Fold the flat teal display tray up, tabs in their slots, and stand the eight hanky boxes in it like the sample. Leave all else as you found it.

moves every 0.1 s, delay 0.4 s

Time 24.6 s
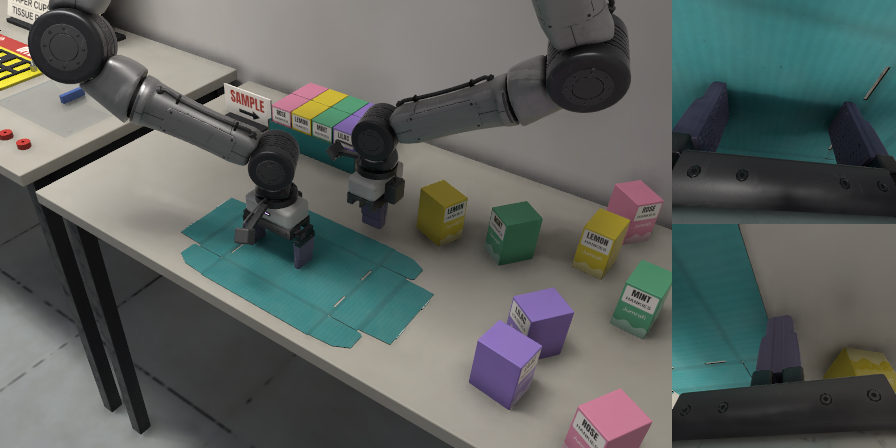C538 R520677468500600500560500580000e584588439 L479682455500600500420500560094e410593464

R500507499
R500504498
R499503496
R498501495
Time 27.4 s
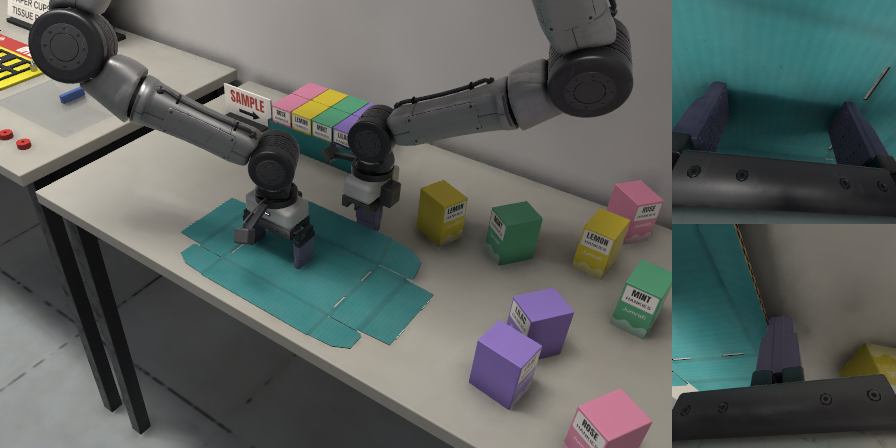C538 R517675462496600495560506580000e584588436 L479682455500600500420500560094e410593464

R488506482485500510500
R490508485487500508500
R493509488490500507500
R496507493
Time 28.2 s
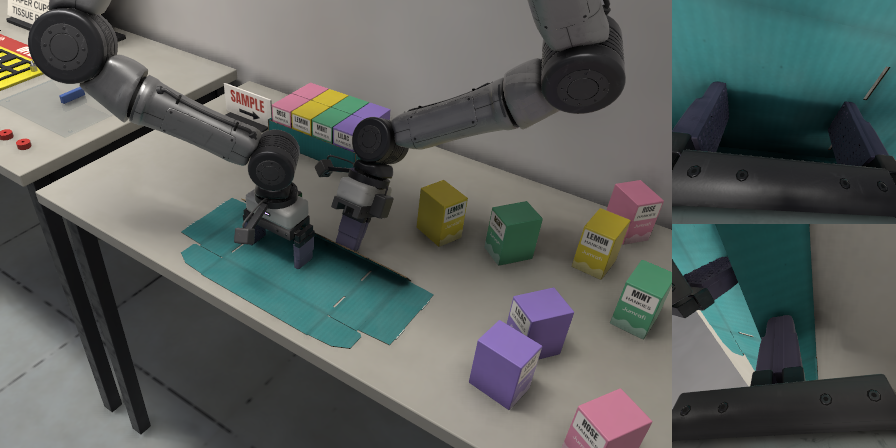C538 R508676450470587461552549570000e582588439 L479682455500600500420500560094e410593464

R524509528515500489500
R530511509513500491500
R536508487510500493500
R539507474509500493500e520489471
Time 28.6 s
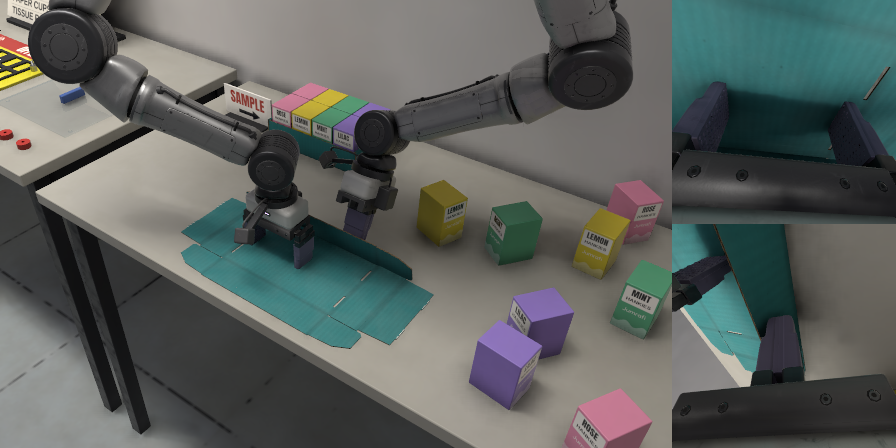C538 R512673456478593470556537574000e584587439 L479682455500600500420500560094e410593464

R538506473509500493500e519489470 Le503503505
R537506474509500494500
R533506472508500494500
R509503465505500496500
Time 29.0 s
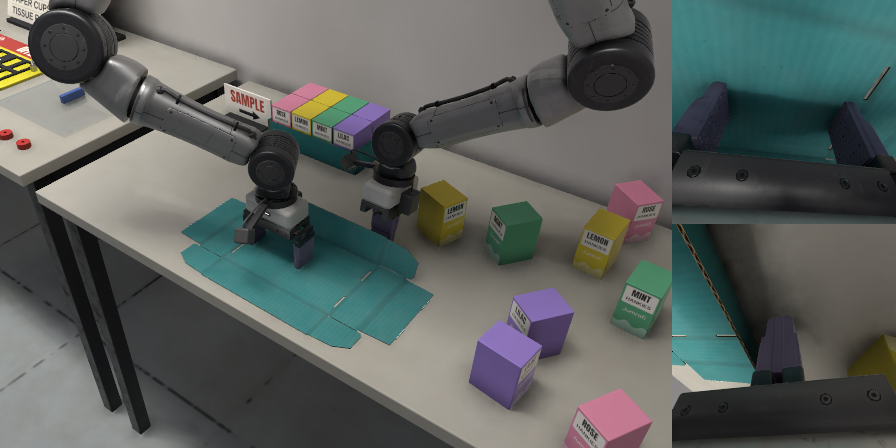C538 R526677457490599487559516579000e589585435 L479682455500600500420500560094e410593464

R482500461
R469497467e487509484
R469495479
R468496491
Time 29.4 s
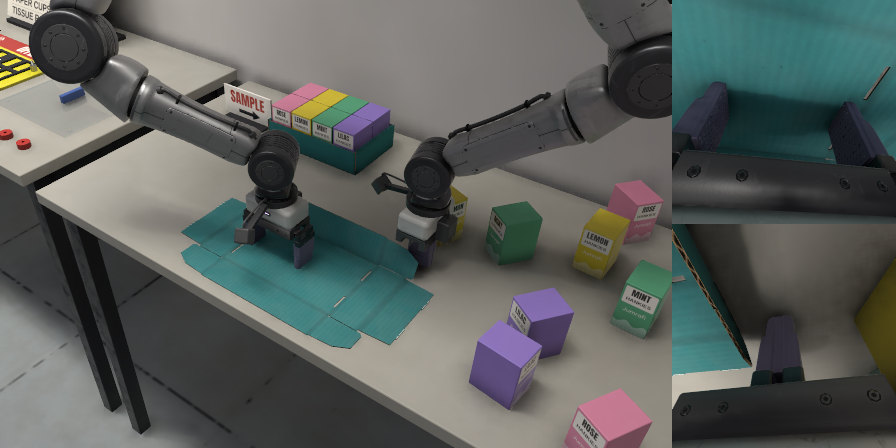C538 R540680445500600500560501580000e596580421 L479682455500600500420500560094e410594465

R466499500
R466500511
R470500519
R479500526e484511522
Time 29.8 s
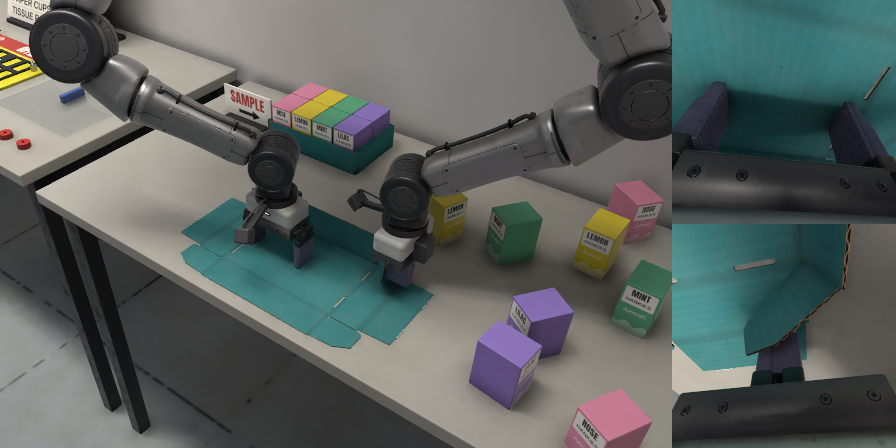C538 R527679433500600500560500580000e591583413 L479682455500600500420500560094e410594465

R489500528
R498500526
R503500520
R504500511
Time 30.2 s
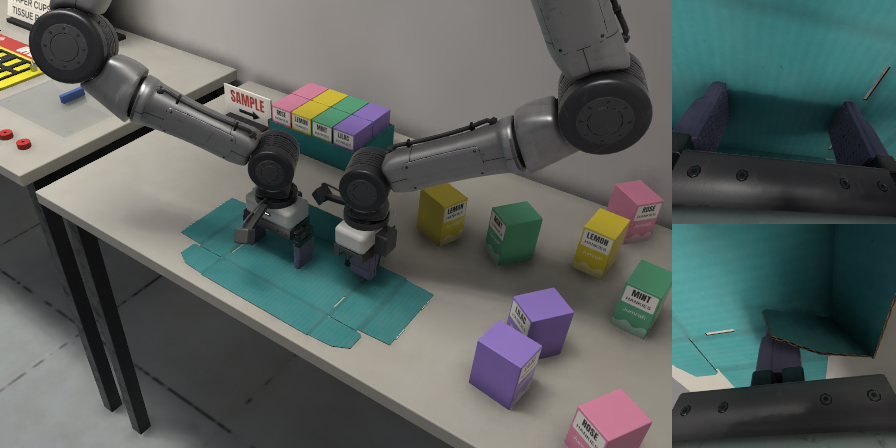C538 R513679439500600500560500580000e582590416 L479682455500600500420500560094e410594465

R501499503
R492495490
R483491479
R476492470 L499509500
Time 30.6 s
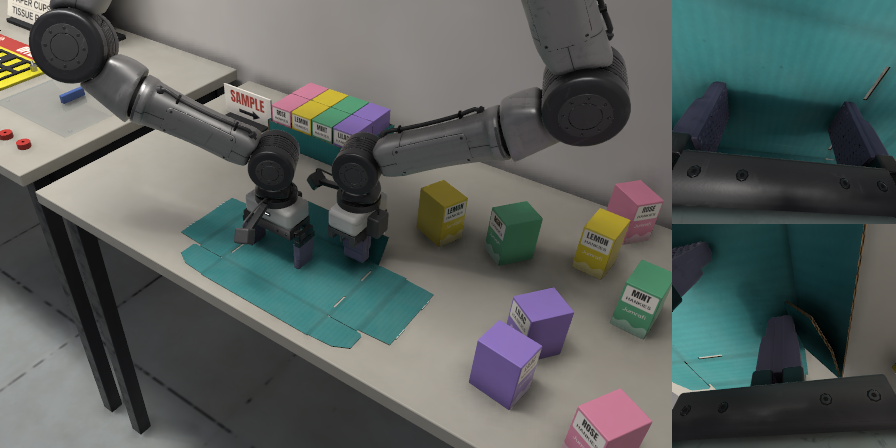C538 R512679449500600500560500580000e579592424 L479682455500600500420500560094e410594465

R473495468e484508486
R470498464e480509486
R468500462e476510483
R467502459e473509481
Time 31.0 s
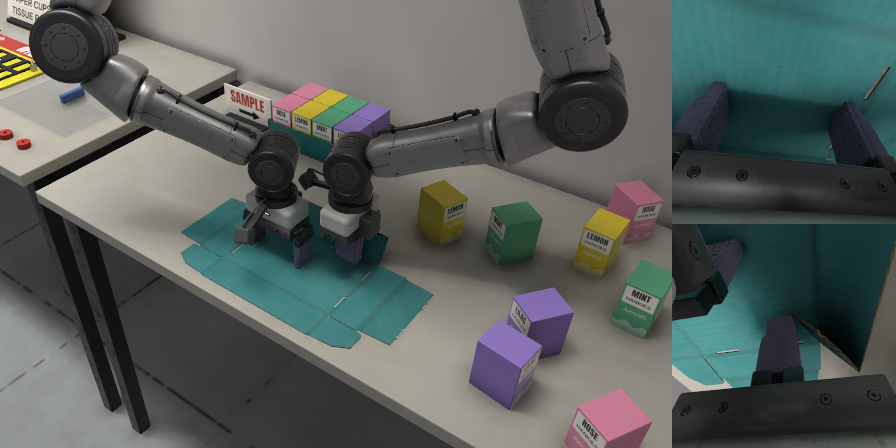C538 R507676443500600500560500580000e578592422 L479682455500600500420500560094e410594465

R467502460e472508481
R468502461e471507481
R470502464e472506482
R481501477
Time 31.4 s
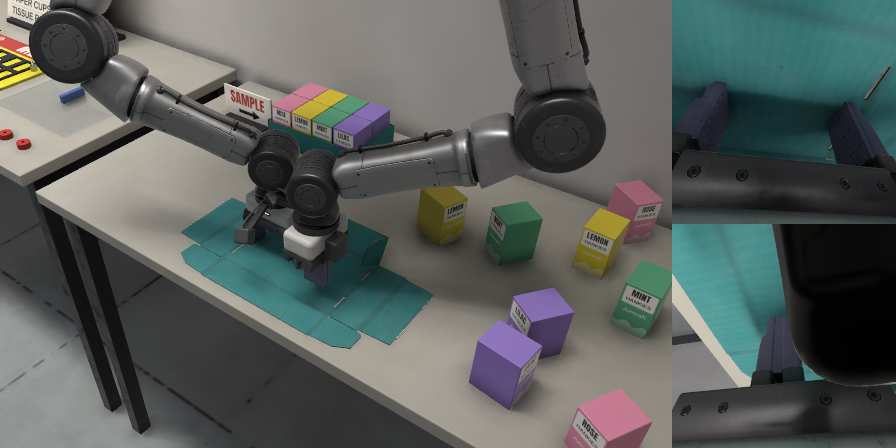C538 R496675430500600500560500580000e569596415 L479682455500600500420500560094e410594465

hold
hold
hold
hold
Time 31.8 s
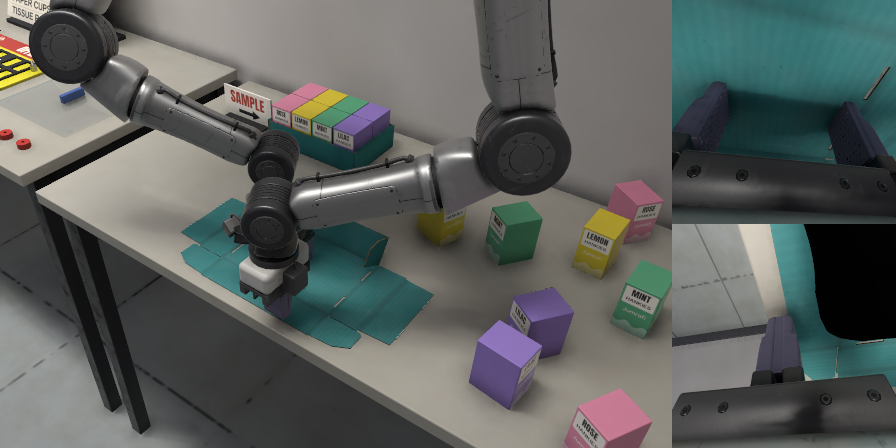C538 R481676414500600500560500580000e557599407 L479682455500600500420500560094e410594465

hold
hold
R501501500
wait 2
R500500499
hold
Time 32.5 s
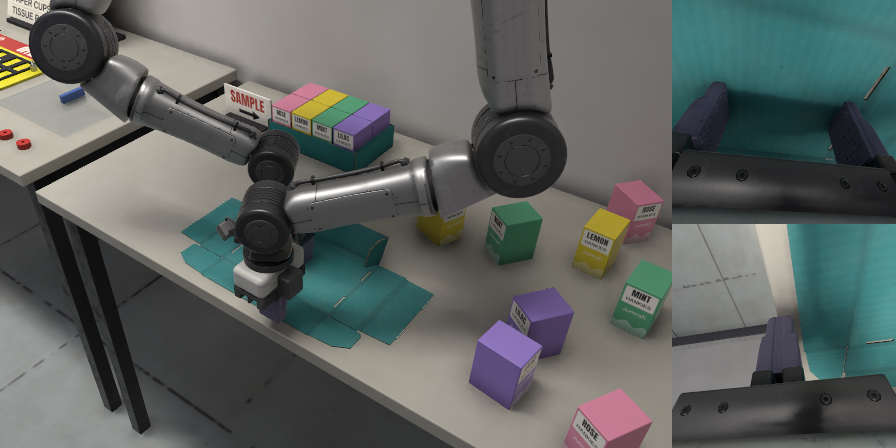C538 R479676412500600500560500580000e555600406 L479682455500600500420500560094e410594465

R501504500
R502511501
R502514501
R501511500
R502506501
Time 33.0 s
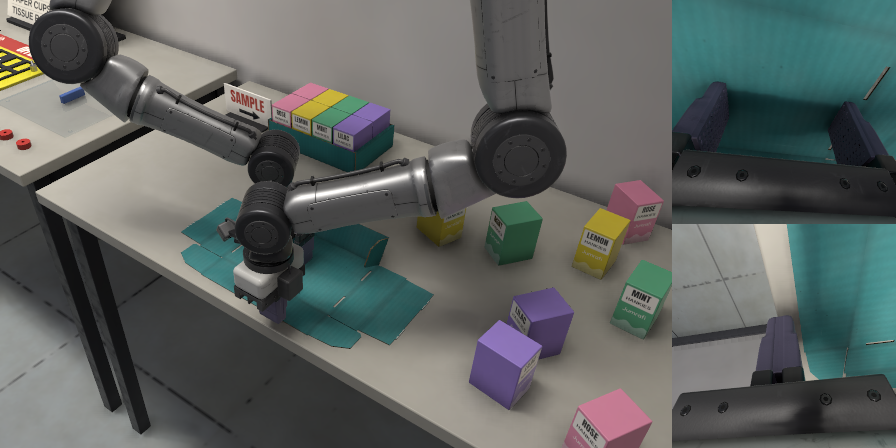C538 R479677412500600500560500580000e555600406 L479682455500600500420500560094e410594465

R503503502
R504502503
R503501503
R504499504
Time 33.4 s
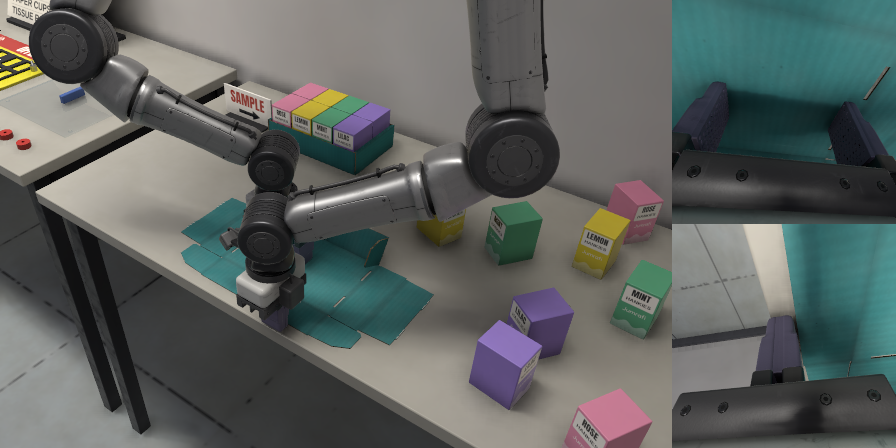C538 R480682413500600500560500580000e554600407 L479682455500600500420500560094e410594465

R504496504
R504493504
R504491505
R504489505
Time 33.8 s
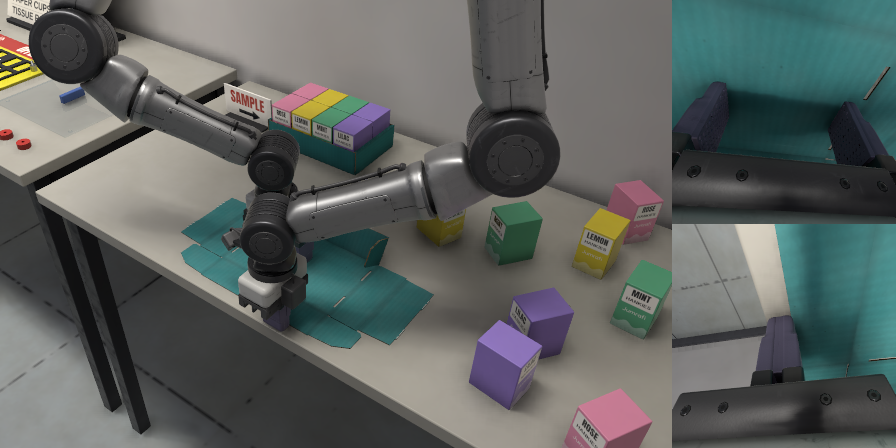C538 R480682413499600500560501580000e554600408 L479682455500600500420500560094e410594465

R505487507e508498504
R506487508
R507488509
R503494504
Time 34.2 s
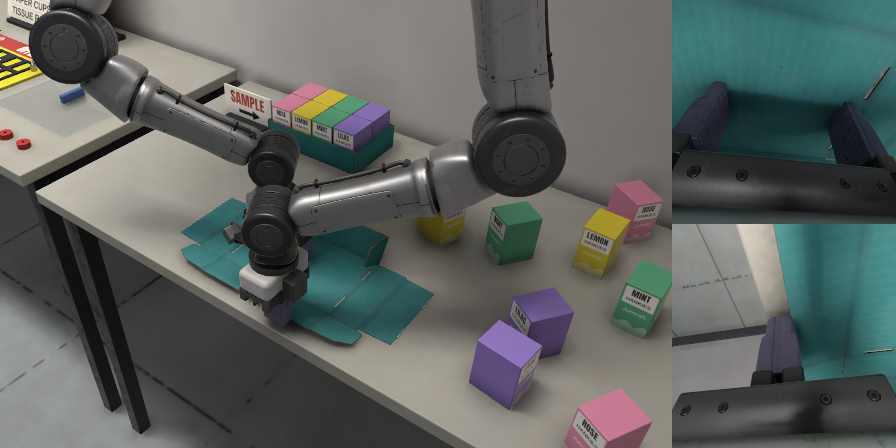C538 R481679414499600499560501580000e555600407 L479682455500600500420500560094e410594465

R496503494
R493513490
R495520492
R500518499
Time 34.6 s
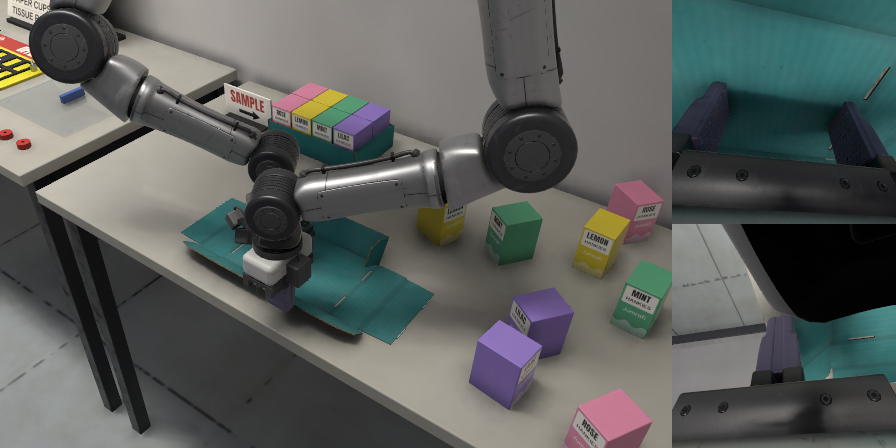C538 R482674416499600499560501580000e559599408 L479682455500600500420500560094e410594465

R503508503
R505498505
R505490506
R507487508501500499500e509499505
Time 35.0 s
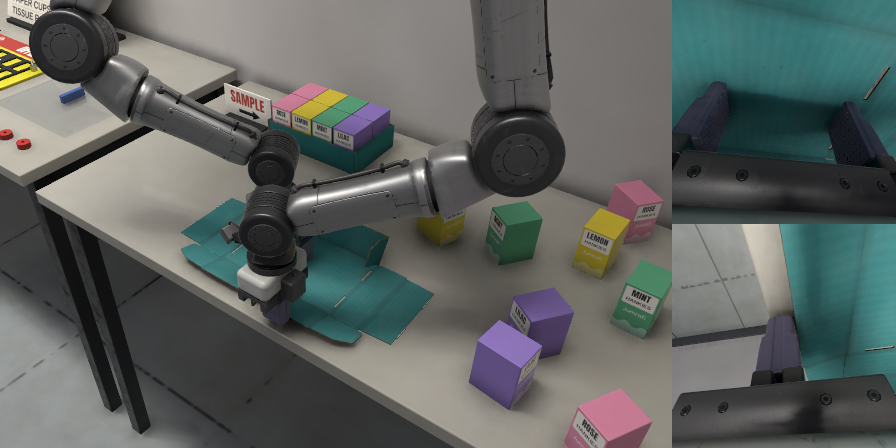C538 R480680413500600500560500580000e555600407 L479682455500600500420500560094e410594465

R509487510504500497500
R511488513508500494500
R513488516511500492500
R514491519513500490500
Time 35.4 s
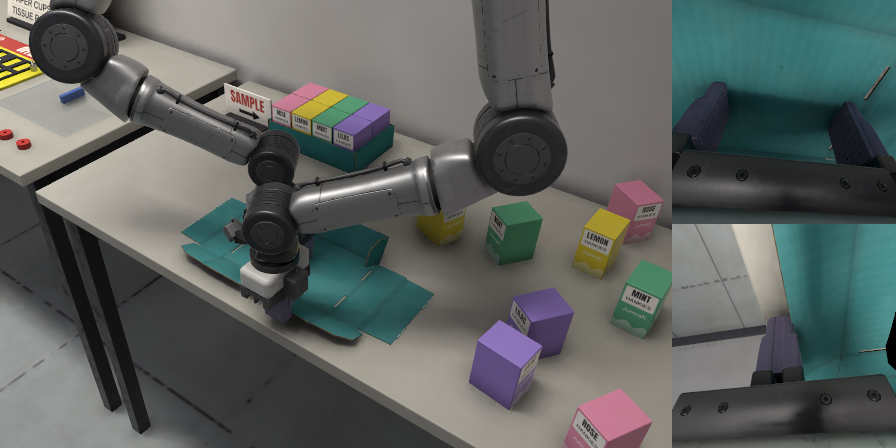C538 R481678415500600500560500580000e556599407 L479682455500600500420500560094e410594465

R515497519515500489500
R514502518515500489500
R513505517515500489500
R512508516513500490500e491503506
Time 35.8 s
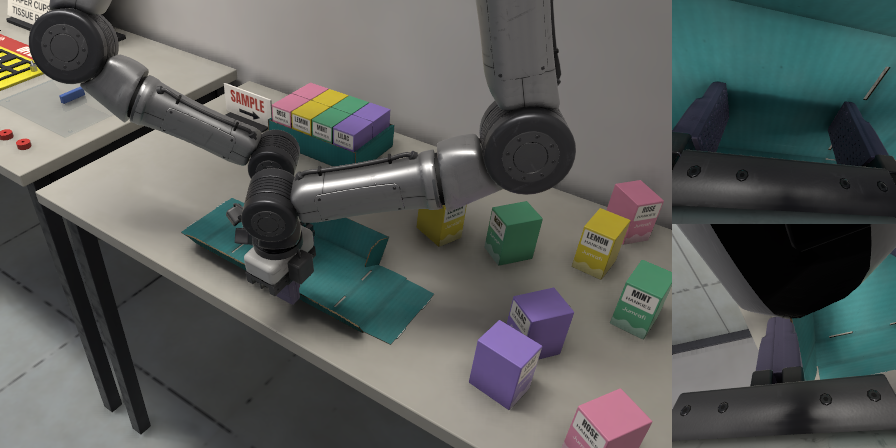C538 R485673420508599512559486579000e558599408 L479682455500600500420500560094e410594465

R510510513511500492500e491503507
R508508509508500494500
R504505504
R498498496498500502500
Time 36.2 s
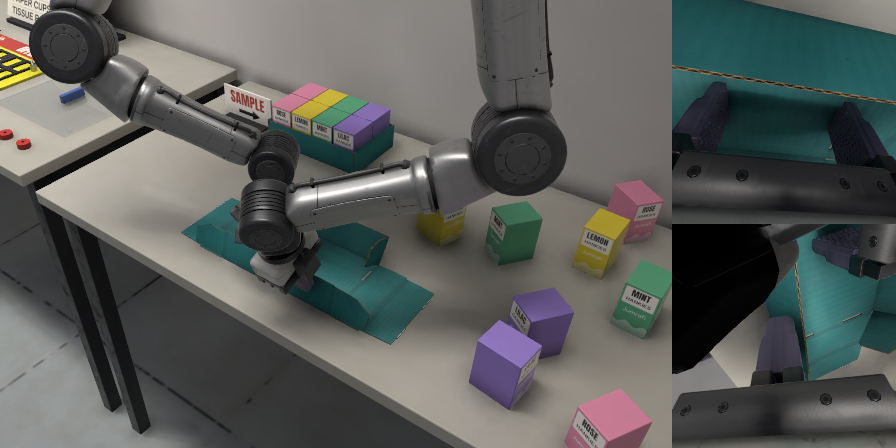C538 R490674427524592532555460574000e555600408 L479682455500600500420500560094e410594465

R490491484491500507500
R482493474486500510500
R478504468485500511500e497500493
R490511467486500510500
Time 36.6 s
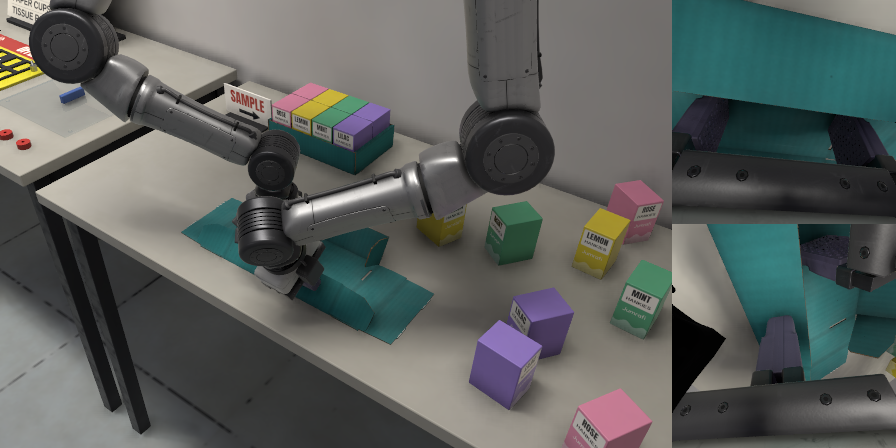C538 R493676430530587540552450570000e552600409 L479682455500600500420500560094e410594465

R514510469488500508500
R533507471490500507500
R538506472491500507500e539485492
R536506472491500507500e536485495
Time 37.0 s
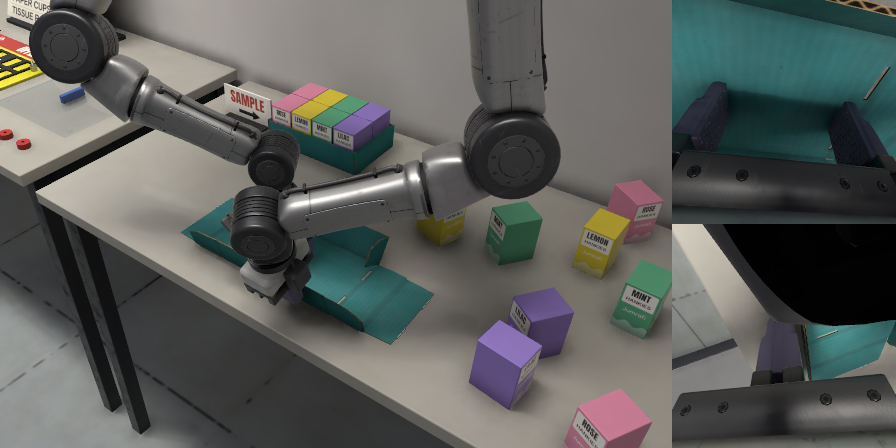C538 R485676419516596522558473577000e553600406 L479682455500600500420500560094e410594465

R536506473491500506500e533482487
R536504489493500504500e529482486
R534501517497500502500e527486501
R527499537e522492516
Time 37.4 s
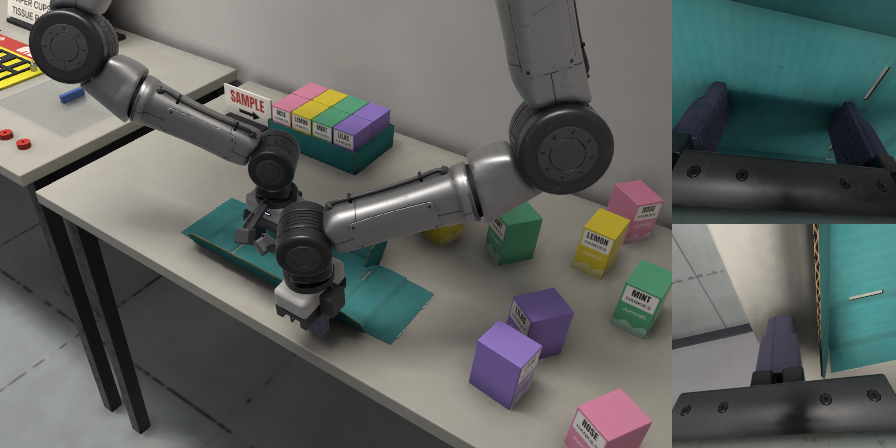C538 R497679406505600508560491580000e565595402 L479682455500600500420500560094e410594465

R517496538
R504496533
R493498533
R484500531500500500500
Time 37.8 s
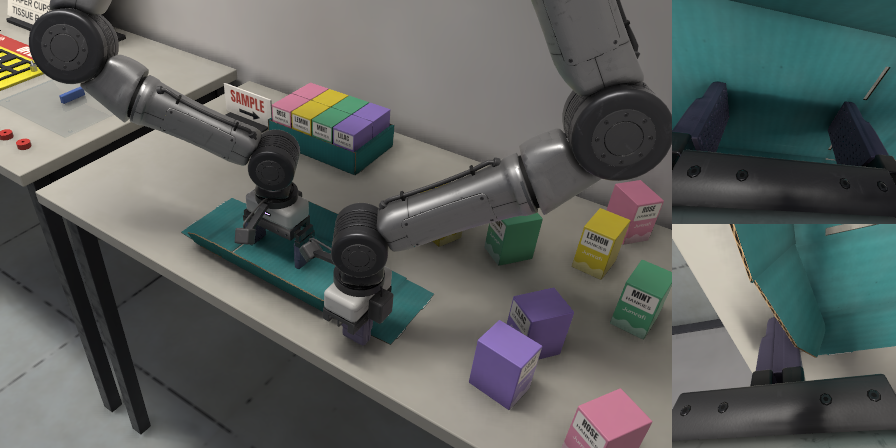C538 R512680407500600500560500580000e578588399 L479682455500600500420500560094e410594465

R475500526
R470500517e478515517
R468500507
R472500497
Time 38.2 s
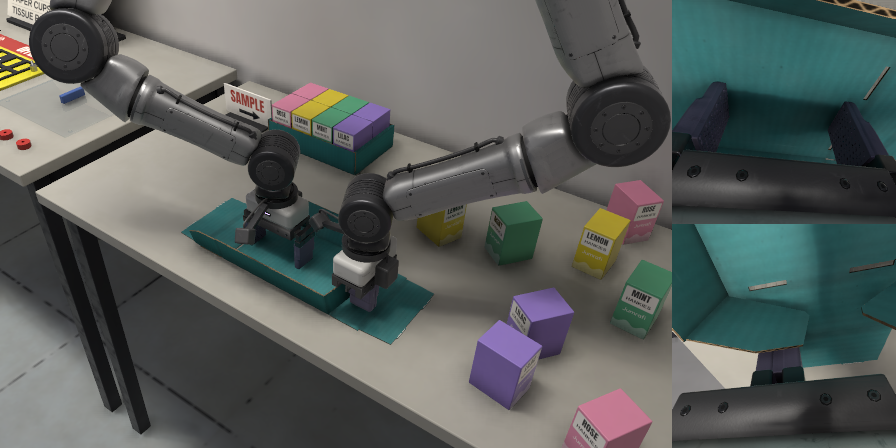C538 R513679422500600500560500580000e581589407 L479682455500600500420500560094e410594465

R478500491
R486499492
R494499495
R503498504
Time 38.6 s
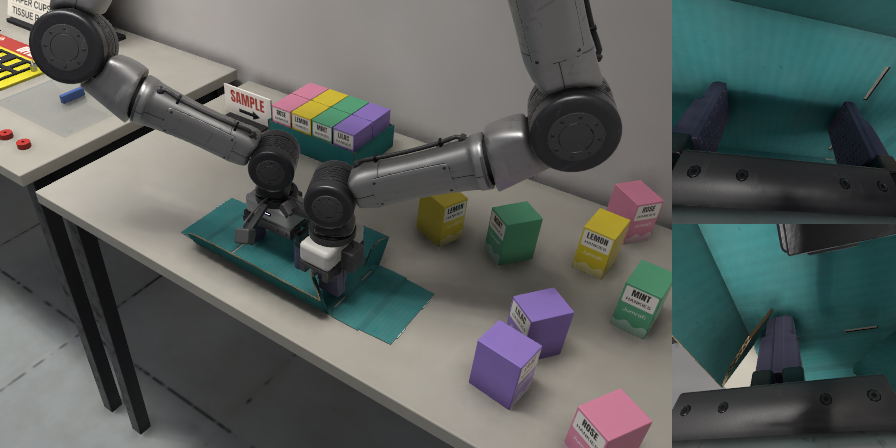C538 R500679428500600500560500580000e573595413 L479682455500600500420500560094e410594465

R511493517
R518491528e517495516
R522493534e518494520
R518496527e514494516
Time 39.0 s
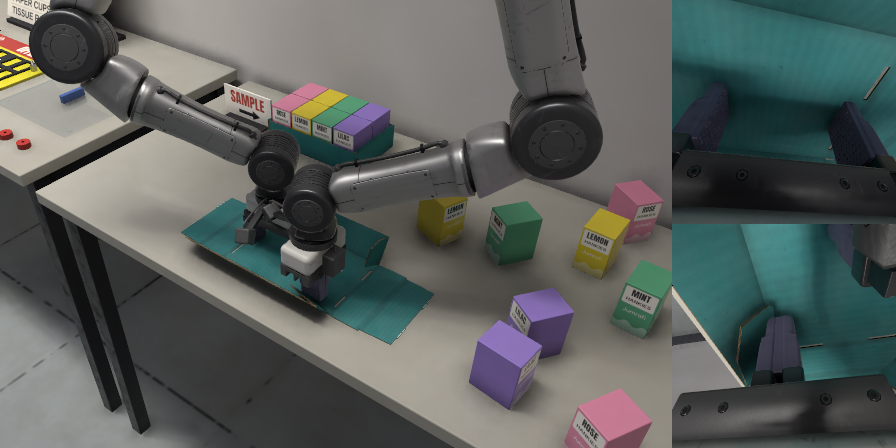C538 R495679426500600500560500580000e567597412 L479682455500600500420500560094e410594465

R509498513e506497507
hold
hold
hold
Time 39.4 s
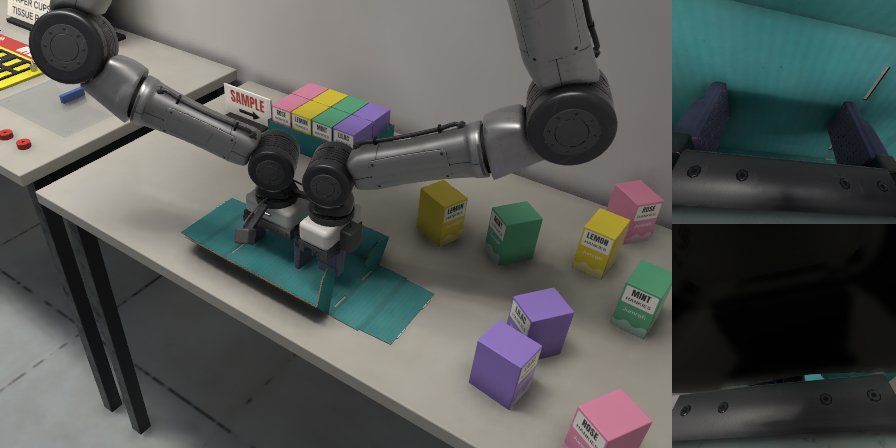C538 R502675438500600500560500580000e573595418 L479682455500600500420500560094e410594465

hold
hold
R500502499500500500540 L498487502500500500460
R499503498500500500540 L497466506500500500460
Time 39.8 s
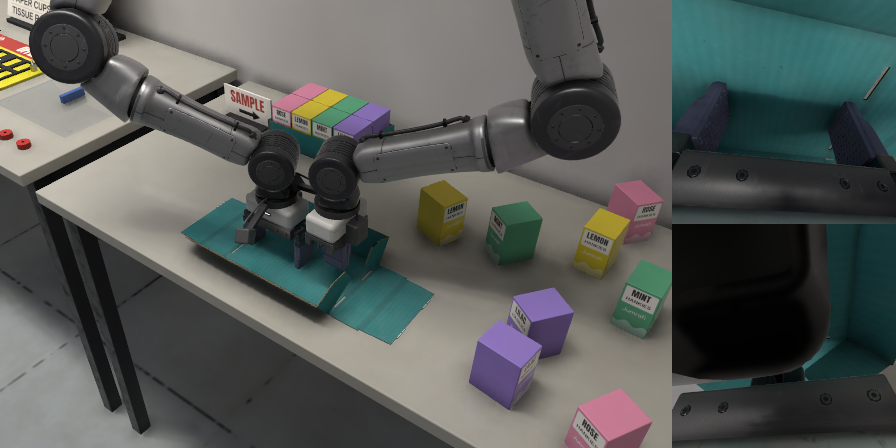C538 R503675439500600500560500580000e575594419 L479682455500600500420500560094e410594465

R497503498500500500540 L496459519500500500460
R498504499500500500540 L495468534
R499504500500500500540 L495481547
R499504499500499500540 L494492552500500500460e490504532
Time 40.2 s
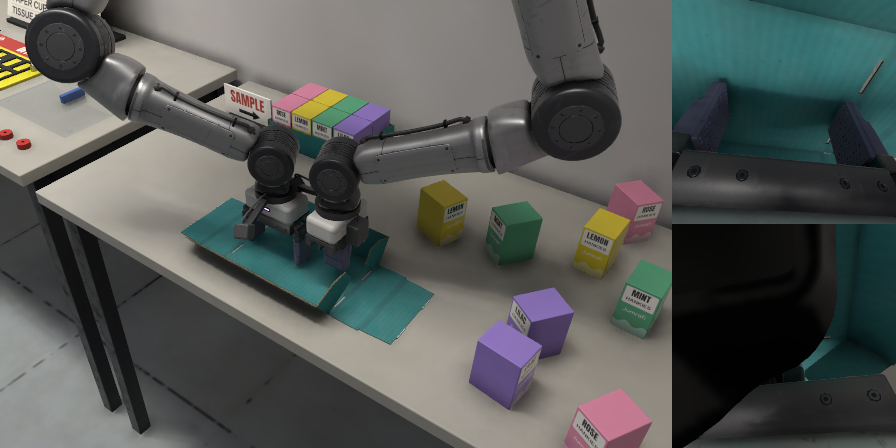C538 R504676439500600500560500580000e575594419 L479677456500600500420500560094e408593465

R499504499500499500540 L494497554500500500460e492505535
R500505500500500500540 L494499554500500500460e494504534
R501507500500501500540 L495506551500500500460
R500510500500500500536 L495516545500500500460
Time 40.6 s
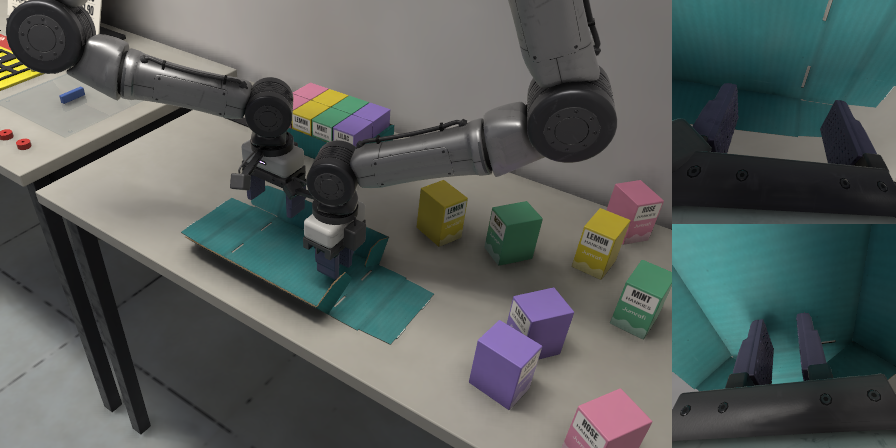C538 R503677438500600500560500580030e574595419 L477666471500600500420500560074e401591470

R500509500 L497532528500500500460
R500506500 L498542511500500500467
R500505499 L500530501
R500505499 L501511500
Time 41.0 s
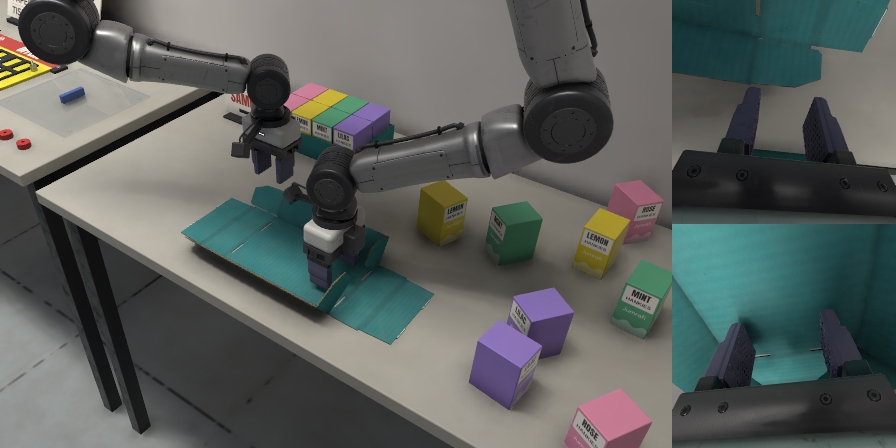C538 R503679438500600500560500580066e573595419 L475667494500600500420500560038e398593484

R500507500
R500509500 L497500496
R500510500 L485499481
L473498465
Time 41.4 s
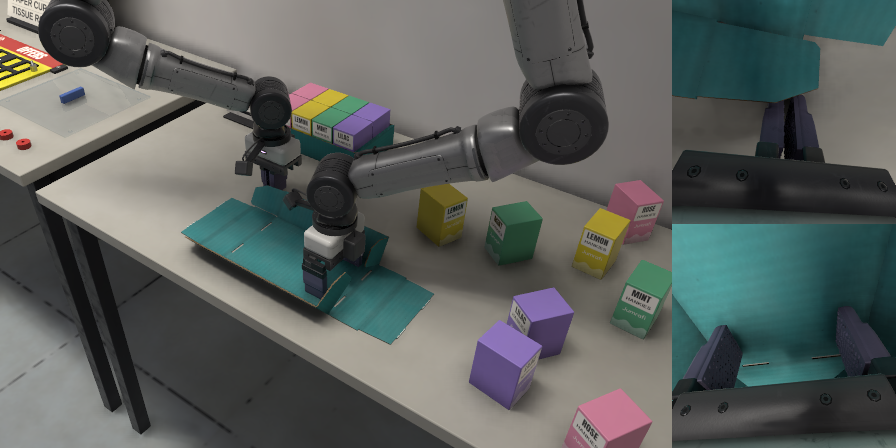C538 R503682438500600500559500581088e571596419 L475680499500600500420500560002e403596489

L475497457
L486496457e489491476
L500496458e500496477
L509498461
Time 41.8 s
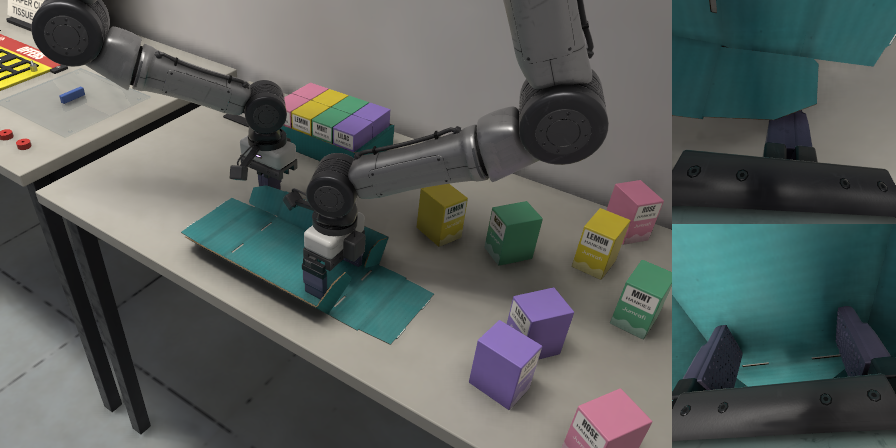C538 R503682438500600500559500581088e571596419 L471680494500600500420500560000e401595487

L520499470
L525497479
L514482488
L496467493
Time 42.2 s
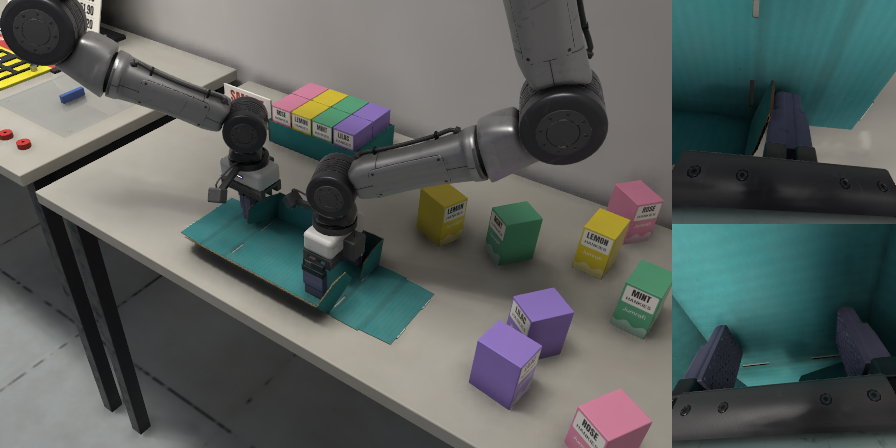C538 R503682438500600500559500581088e571596419 L466679477500600500420500560000e396591477

L477463495
L466468494e463478500
L457481485e463475499
L454495476e467474495
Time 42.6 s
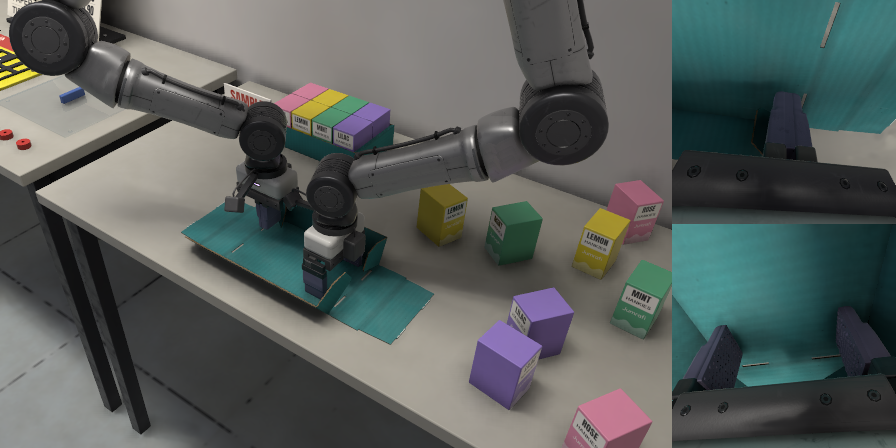C538 R503682438500600500559500581088e571596419 L474674467500600500420500560000e401592469

L453502471e471474494
L453504472e474475494
L456511473e481480495
L462521477e491489496
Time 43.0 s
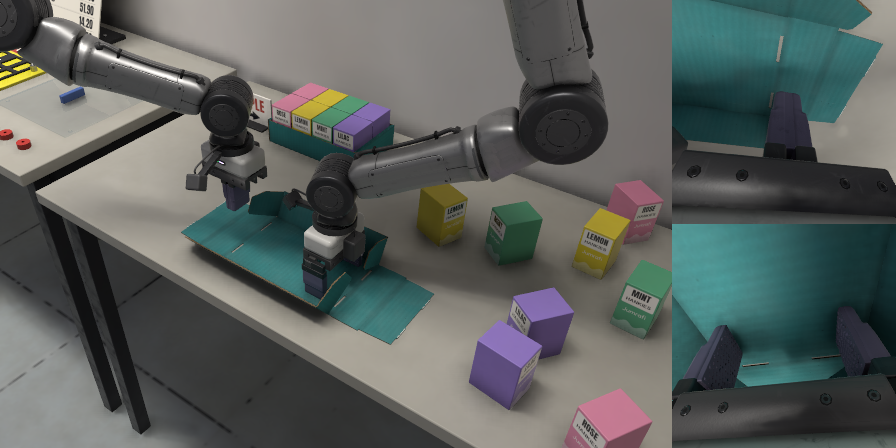C538 R503682438500600500559500581088e571596419 L462663463500600500420500560000e387583468

L476535486e506504497
L491543498e517517501
L511529519e518521510
L525509536e513519518
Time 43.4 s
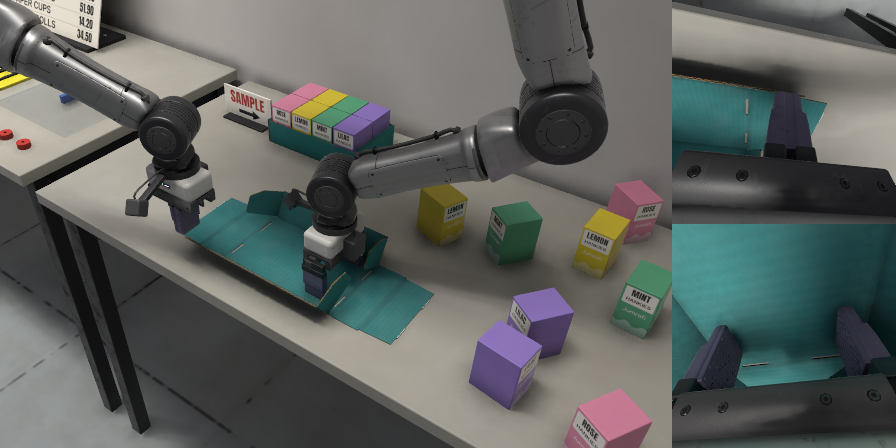C538 R503682438500600500559500581088e571596419 L441667450500600500420500560000e377572465

L533498537e513518517
L536495528e517518511
L539496514e522517502
L540498503e527517495
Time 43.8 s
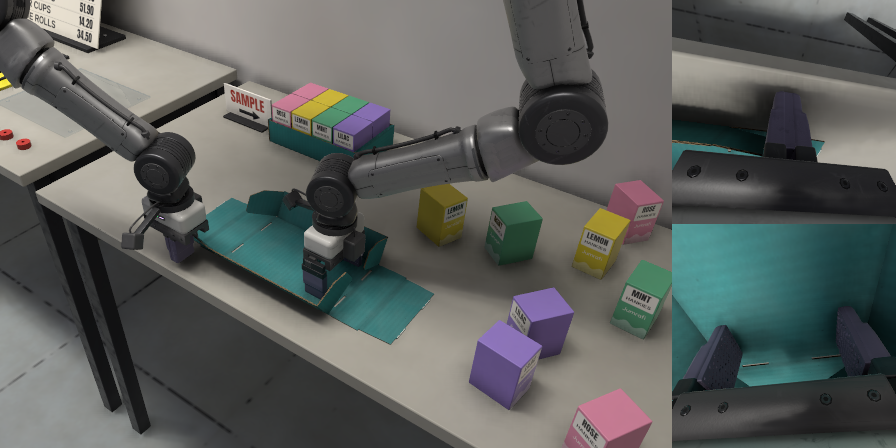C538 R503682438500600500559500581088e571596419 L439680450500600500420500560000e381577466

L535500490e528513488
L527497483e523508485
L516482490e507500489
L504467505e490494498
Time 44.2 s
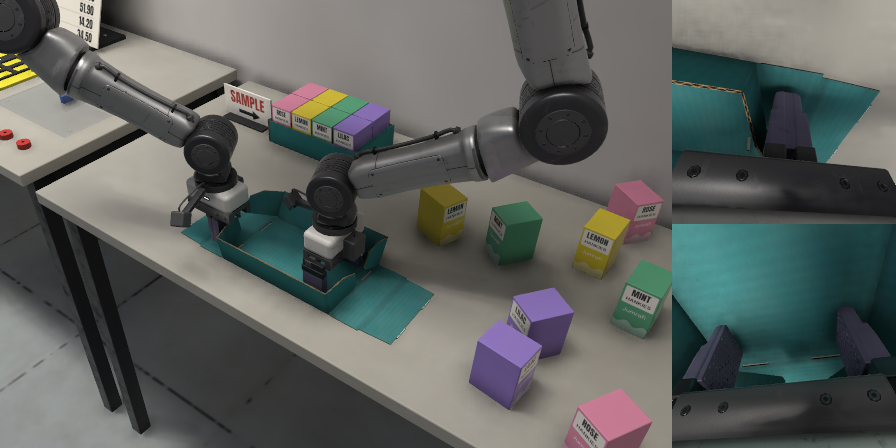C538 R503682438500600500559500581088e571596419 L457679462500600500420500560000e388585471

L489464519
L478470528
L467485534
L460500536
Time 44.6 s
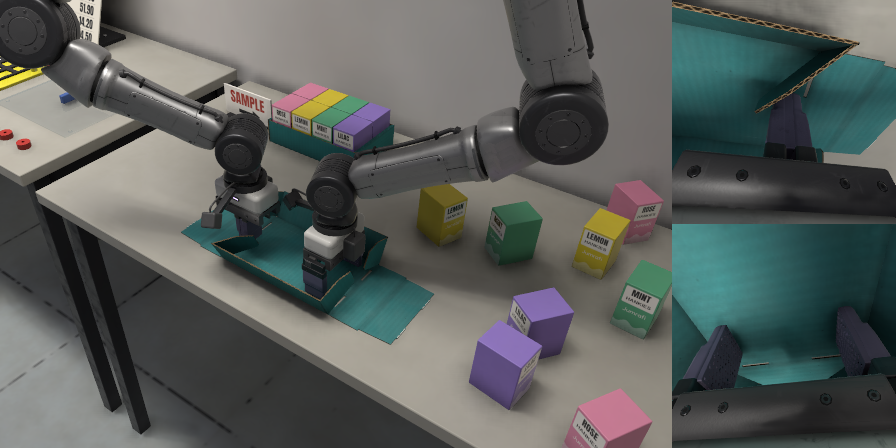C538 R503682438500600500559500581088e571596419 L467674457500600500420500560000e397588465

L458509536
L460513534e476487532
L468525527e488495526
L477535520e501503516
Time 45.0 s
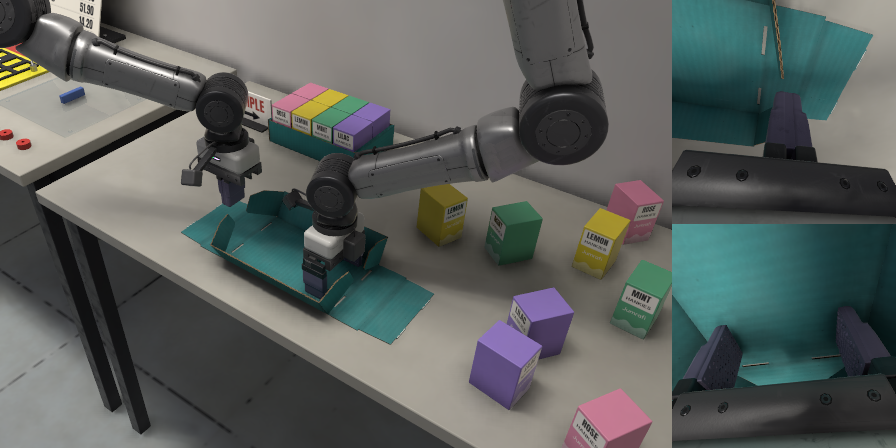C538 R503682438500600500559500581088e571596419 L458664469500600500420501560000e385583471

L488525509e504504507
L495508504
hold
hold
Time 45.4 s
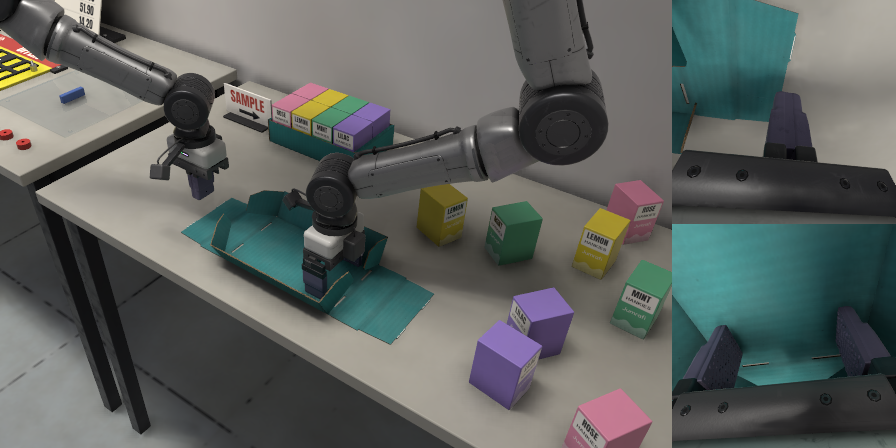C538 R503682438500600500559500581088e571596419 L443673482500600500420500560000e376578484

hold
hold
hold
L498500500
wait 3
L499507500
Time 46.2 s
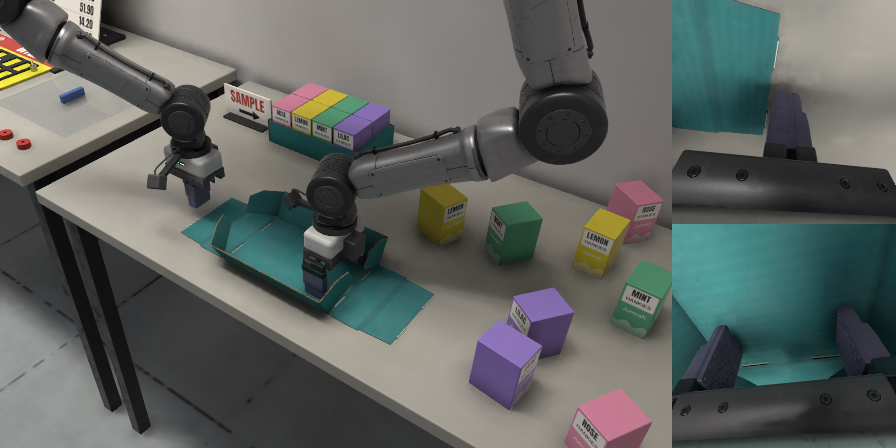C538 R503682438500600500559500581088e571596419 L441677484500600500420500560000e377579486

L500514500
L501513500
L501508500
L501504499
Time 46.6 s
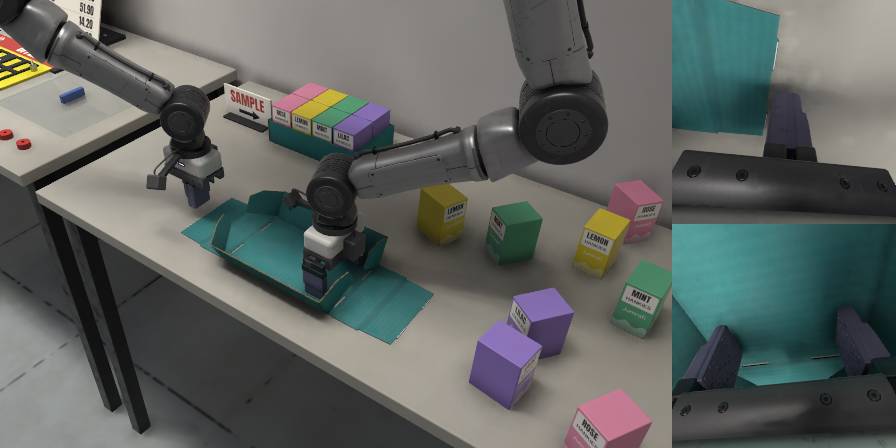C538 R503682438500600500559500581088e571596419 L441677484500600500420500560000e377579486

L502502498
L502501498
L502500498
L502498498
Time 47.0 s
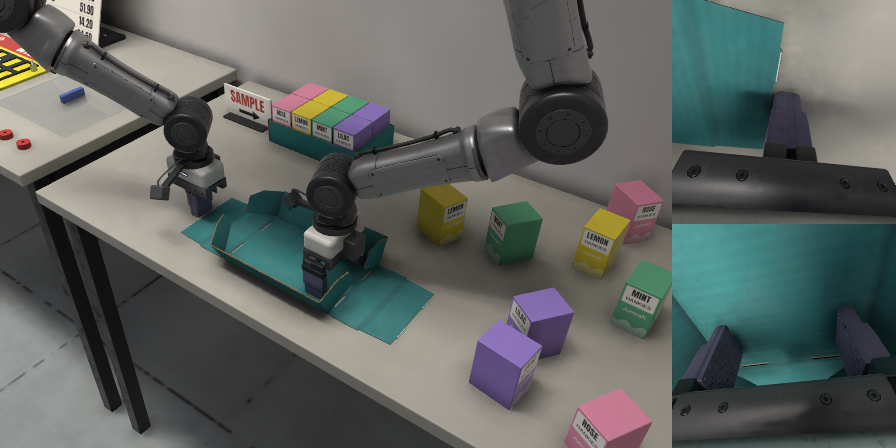C538 R503682438500600500559500581088e571596419 L442682483500600500420500560000e380581485

L503495498
L503491497
L504488497
L505487496
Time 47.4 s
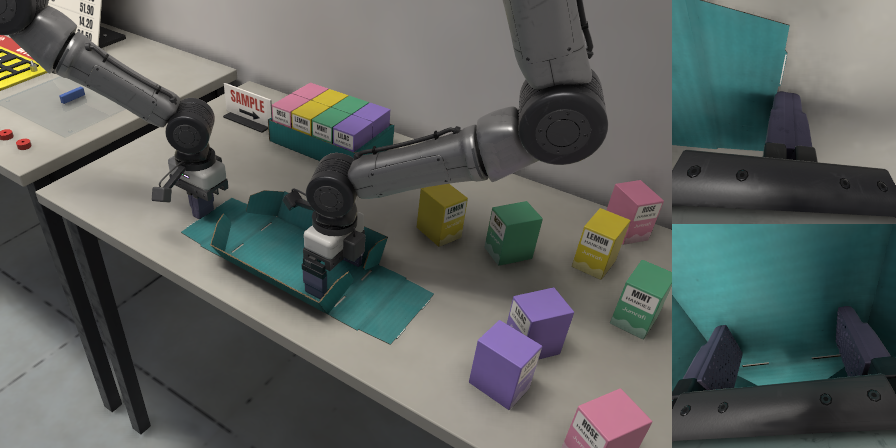C538 R503682438500600500559500581088e571596419 L442682483500600500420500560000e381582484

L507487495
L508487494
L506488493
L491498494
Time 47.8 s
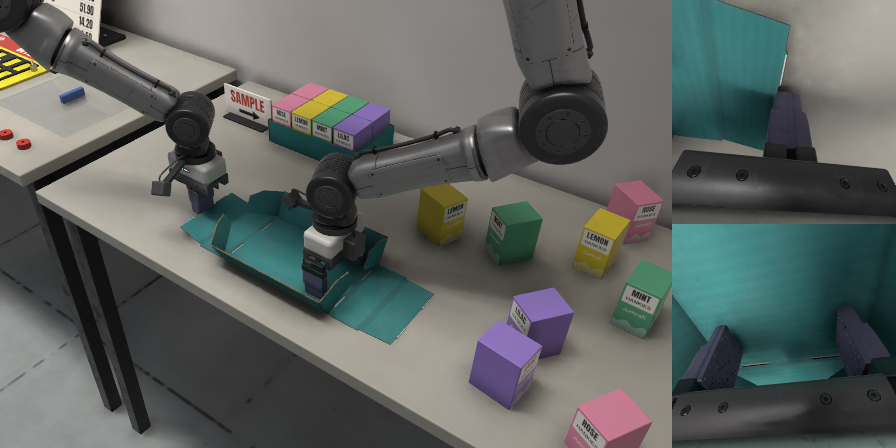C538 R503682438500600500559500581088e571596419 L443678482499600500420499560000e380581484

L474508495
L470518489
L479521484
L494515484
